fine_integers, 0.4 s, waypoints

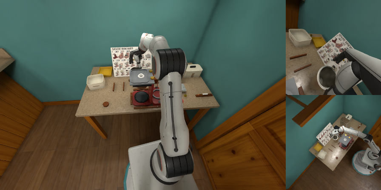R 818 7 221, -1 0 -100, 94 34 -1, 136, tips 21 -15 175, 33 146 178, 9 146 178, -14 57 94, -31 55 84. Base. Camera 17 138 786, 62 -15 -77, -24 -97 0
81765,673,22114,-17914,-25669,33,13630,2123,-1527,17524,3285,14606,17789,883,14623,17811,-1411,5718,9410,-3070,5540,8415,0,0,0

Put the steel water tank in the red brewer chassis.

81765,673,21714,-17915,-25668,34,12999,2122,-562,17714,3357,14242,17846,879,14414,17813,-1416,5727,9420,-3042,5537,8418,7,2,-2
